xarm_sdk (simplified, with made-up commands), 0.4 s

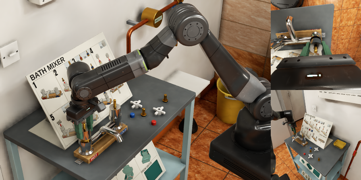R 431 497 112, 0 0 -100, -18 98 0, 41. Base. Camera -501 1161 1046, 59 -58 -56, -70 -72 0
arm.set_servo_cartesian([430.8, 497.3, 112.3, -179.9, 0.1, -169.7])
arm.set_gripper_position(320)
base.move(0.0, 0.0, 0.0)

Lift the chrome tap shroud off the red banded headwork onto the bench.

arm.set_servo_cartesian([430.3, 497.3, 162.7, -179.9, 0.1, -169.7])
arm.set_gripper_position(244)
base.move(-0.1, 0.0, 0.0)
